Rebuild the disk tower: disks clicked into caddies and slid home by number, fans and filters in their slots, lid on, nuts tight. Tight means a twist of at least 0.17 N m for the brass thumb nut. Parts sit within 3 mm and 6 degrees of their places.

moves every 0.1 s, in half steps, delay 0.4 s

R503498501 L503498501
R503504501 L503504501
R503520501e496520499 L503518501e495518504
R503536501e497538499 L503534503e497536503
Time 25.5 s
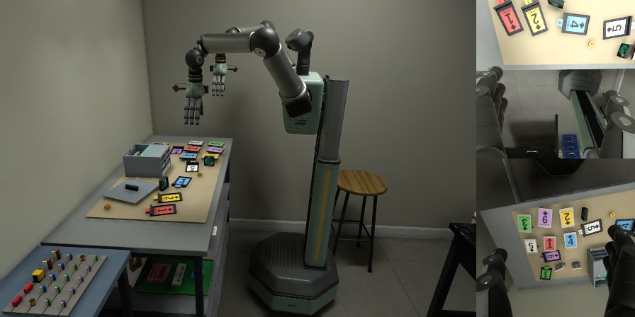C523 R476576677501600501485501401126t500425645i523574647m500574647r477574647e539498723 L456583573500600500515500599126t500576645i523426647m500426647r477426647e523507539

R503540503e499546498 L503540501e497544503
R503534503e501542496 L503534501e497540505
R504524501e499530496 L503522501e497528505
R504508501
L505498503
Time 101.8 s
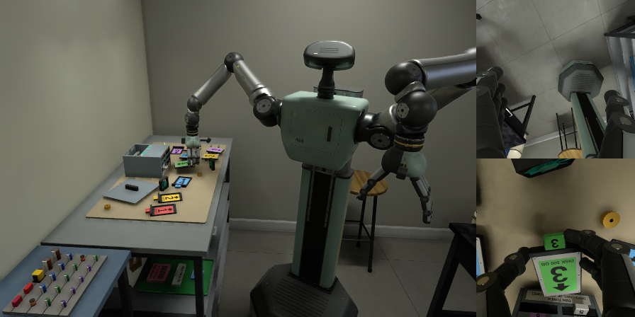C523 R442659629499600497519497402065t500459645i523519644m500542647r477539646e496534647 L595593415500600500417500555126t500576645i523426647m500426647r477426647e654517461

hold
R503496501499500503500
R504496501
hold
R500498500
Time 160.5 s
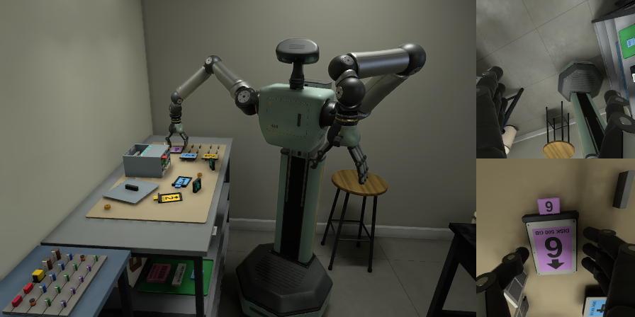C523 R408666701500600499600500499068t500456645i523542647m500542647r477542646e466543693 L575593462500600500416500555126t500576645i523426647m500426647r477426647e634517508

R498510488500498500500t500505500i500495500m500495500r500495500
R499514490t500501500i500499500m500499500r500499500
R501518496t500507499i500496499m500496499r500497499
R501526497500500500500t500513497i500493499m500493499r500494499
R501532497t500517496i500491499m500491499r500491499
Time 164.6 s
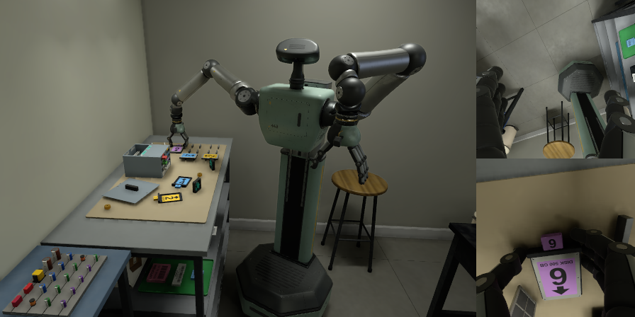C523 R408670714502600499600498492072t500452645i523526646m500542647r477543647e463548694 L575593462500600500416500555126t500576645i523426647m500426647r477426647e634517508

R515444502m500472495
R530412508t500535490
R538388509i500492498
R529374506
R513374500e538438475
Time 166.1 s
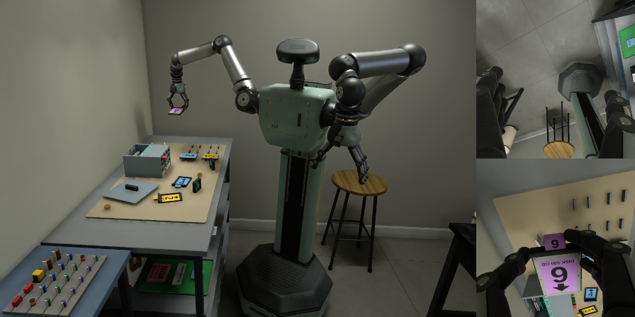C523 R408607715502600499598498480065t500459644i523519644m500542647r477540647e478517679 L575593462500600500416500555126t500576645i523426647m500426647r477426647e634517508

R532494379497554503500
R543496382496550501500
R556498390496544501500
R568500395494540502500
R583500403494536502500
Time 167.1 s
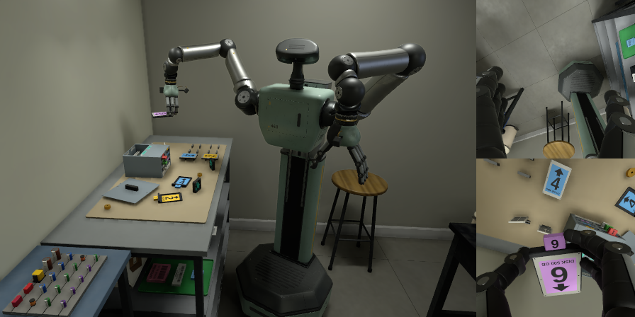C523 R412603660495600497533499405065t500459644i523519644m500542647r477540647e486522689 L575593462500600500416500555126t500576645i523426647m500426647r477426647e634517509

R548596458496514499500
R525616480497508499500
R508622493
R502622499
R503624501
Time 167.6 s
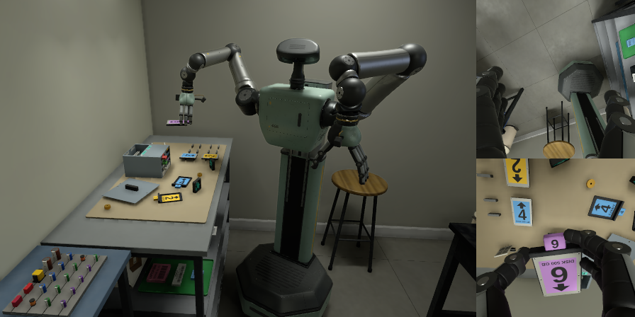C523 R436611639494600497508497400065t500459644i523519644m500542647r477540647e490528697 L575593462500600500416500555126t500576645i523426647m500426647r477426647e634517508

R503618501
R501598504
R501568504
R503536503
hold
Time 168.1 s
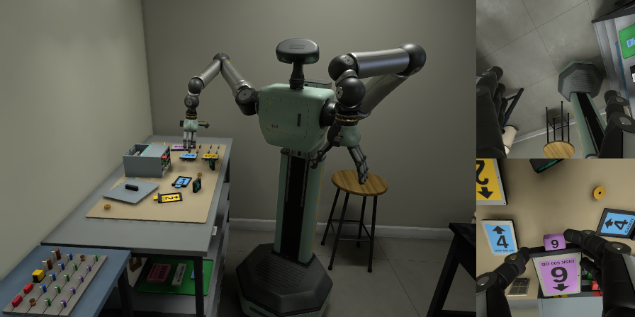C523 R439644636495600496504496400065t500459644i523519644m500542647r477540647e475541698 L575593462500600500416500555126t500576645i523426647m500426647r477426647e634517508

hold
hold
hold
hold
R500498500
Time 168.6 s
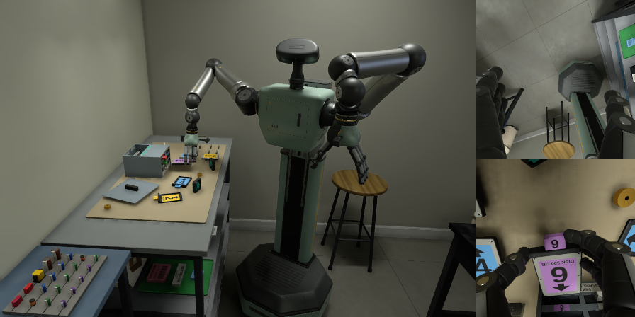C523 R439661636494600496504496400065t500459644i523519644m500542647r477540647e467547696 L575593462500600500416500555126t500576645i523426647m500426647r477426647e634517509

hold
hold
hold
R490498503
R478496505501498502500
R476496503
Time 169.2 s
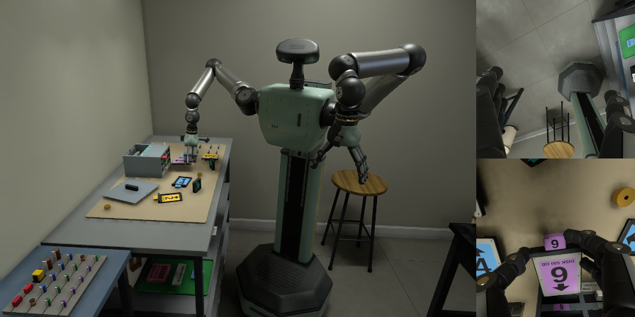C523 R439661636494600496504496400065t500459644i523519644m500542647r477540647e467547696 L575593462500600500416500555126t500576645i523426647m500426647r477426647e634517509

R478498503
R488498508
R497498509
R495496497498510501500
R490496487498522501500
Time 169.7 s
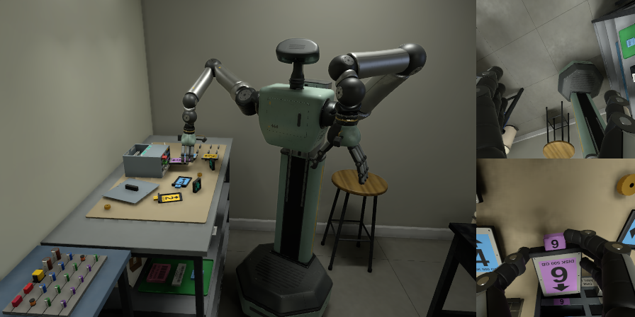C523 R434661637494600496505496400065t500459644i523519644m500542647r477540647e466547696 L575593462500600500416500555126t500576645i523426647m500426647r477426647e634517509

R483498484501522502500
R480500489501514502500
R488498495500506500500
hold
hold
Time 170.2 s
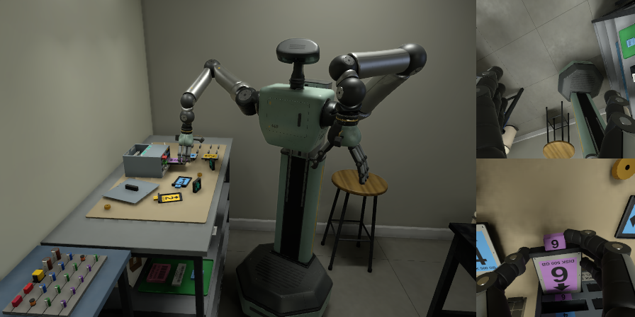C523 R431660635494600496496496400065t500459644i523519644m500542647r477540647e464548695 L575593462500600500416500555126t500576645i523426647m500426647r477426647e634517509

hold
R482498502
R461500504
R453502504
R457500503
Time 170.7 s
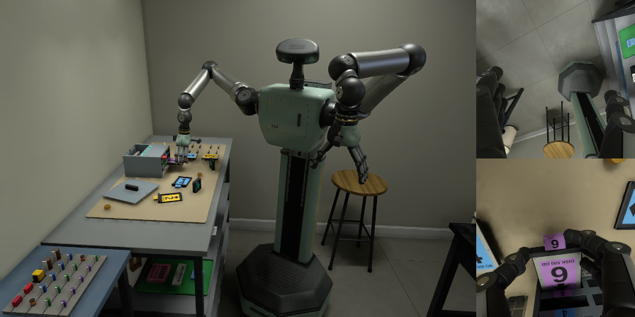C523 R429661634494600496492496400065t500459644i523519644m500542647r477540647e462550694 L575593462500600500416500555126t500576645i523426647m500426647r477426647e634517509

R473498502501502502500
Ri500493499m500472494
hold
hold
hold
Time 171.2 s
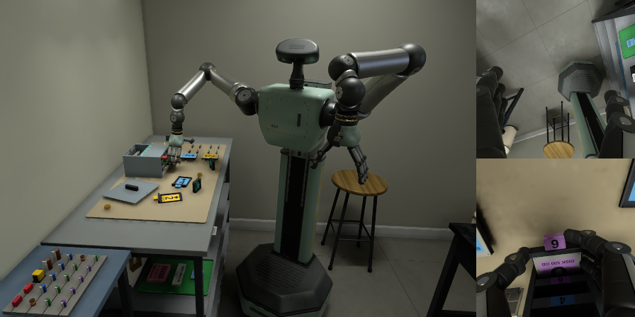C523 R418661635494600497492496400065t500459644i523519644m500542647r477540647e458552692 L575593462500600500416500555126t500576645i523426647m500426647r477426647e634517509

hold
R498500501500500500500t500518497i500496499m500485498r500488499
R496500501t500501500i500499500m500500501r500499500
Rt500499500i500501500m500501500r500501500
hold
Rt500499500i500501500m500500499r500501500
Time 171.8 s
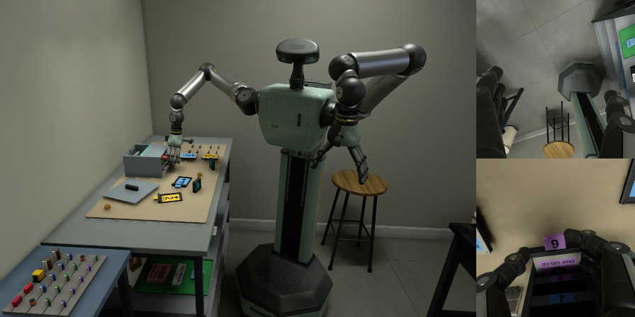C523 R418661635493600497491496400065t500459644i523519645m500542647r477540647e458552692 L575593462500600500416500555126t500576645i523426647m500426647r477426647e634517509

R504498501499498498500i500502500m500501500
R514502498504496492500t500496500i500506500m500505500r500505500
R525506494506494486500t500492500i500514501m500509500r500508500
R541506489505494490500t500488500i500521501m500511499r500513499
R554502492t500492500i500521501m500507499r500508499
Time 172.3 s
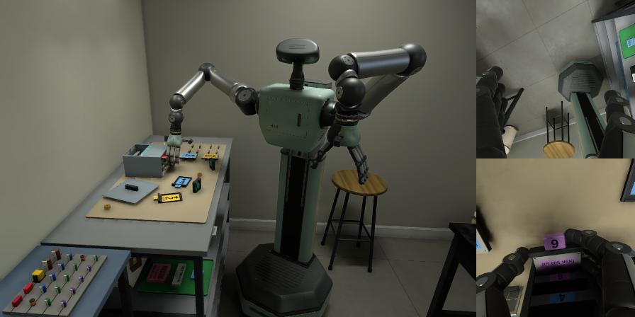C523 R417661635493600497491496400070t500456645i523520645m500544647r477542647e457553691 L575593462500600500416500555126t500576645i523426647m500426647r477426647e634517509

R566498509500500500500t500497500i500518501m500502500r500503500
R564498530t500501500m500499500r500498500e539478524
R545498551i500506500m500498500
R521498561i500503500m500497500
R500498548
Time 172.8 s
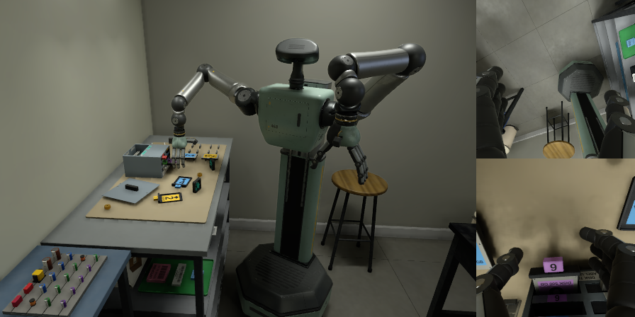C523 R427663633500600500495500400090t500446645i523542646m500554646r477553646e455554690 L575593462500600500416500555126t500576645i523426647m500426647r477426647e634517509

R486498528
R469498514
R458498505
R455498504
R461498504
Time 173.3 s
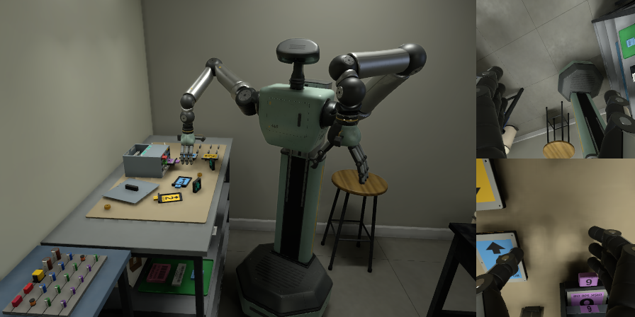C523 R434663645500600500495500400086t500448645i523550647m500551647r477551646e467546696 L575593462500600500416500555126t500576645i523426647m500426647r477426647e634517509

R478498503r500499500
R492498500
R498498501
R497498503
R492498502
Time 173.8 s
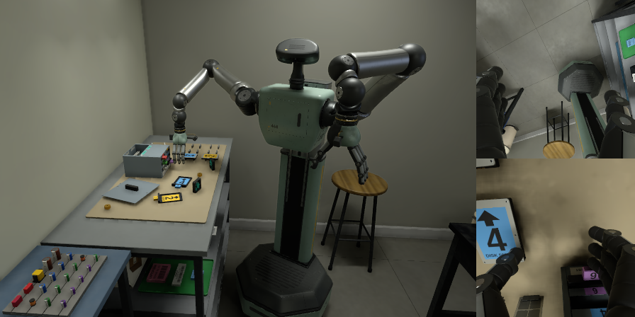C523 R423663647501600500495500400085t500448645i523550647m500551647r477551646e463548694 L575593462500600500416500555126t500576645i523426647m500426647r477426647e634517509

R488498502
R492498500
hold
Rr500499501
hold
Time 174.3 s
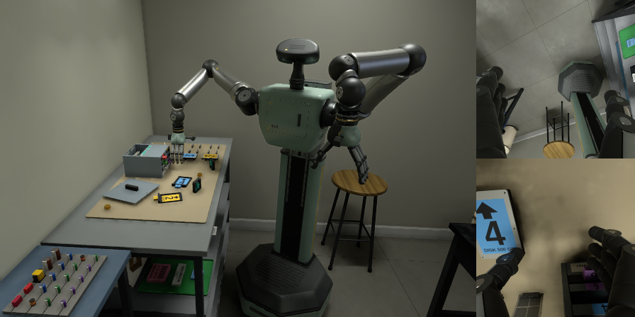C523 R421663647501600500495500400086t500448645i523550647m500551647r477551646e462549693 L575593462500600500416500555126t500576645i523426647m500426647r477426647e634517509

R503498501500498500500t500502500i500499500m500498500r500498500
R518496503500486500500t500503500m500499500
R533496506500470500500t500509500i500496500m500496500r500496500
R531492513500444500500t500515500i500492500m500492500r500493500
R520488519500422500500t500516500i500492500m500492500r500492500e518482505
R513488521500412500500t500496500i500502500m500501500r500502500
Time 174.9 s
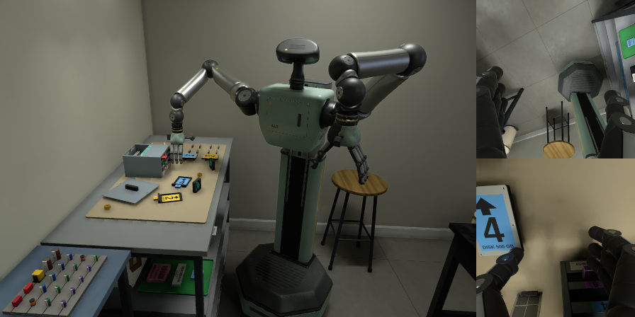C523 R421662647501600500497500400084t500448645i523550647m500550647r477550647e462549693 L575593462500600500416500555126t500576645i523426647m500426647r477426647e634517509

R509490522500410500500
R509490522500408500500
R511488522500410500500
R511488522500408500500
R511490522500408500500
